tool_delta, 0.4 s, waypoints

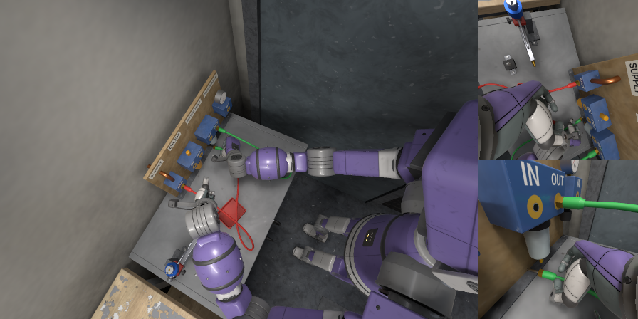R -164 966 402, -51 85 15, 27 0 96, 7, tips 18 31 107, 18 63 108, 6 44 75, -10 40 66. L -179 746 192, 3 42 91, 28 -87 40, 12, tips 18 -28 106, 17 -66 108, 7 -44 74, -10 -40 66. Base. Camera 971, -9 94 34, 100 9 0

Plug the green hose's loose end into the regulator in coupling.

R495500508500500500493t500504500i501492500m500500500r500500500 L500500500500500500499t500501500i500500500m500500500r500500500 B500500500
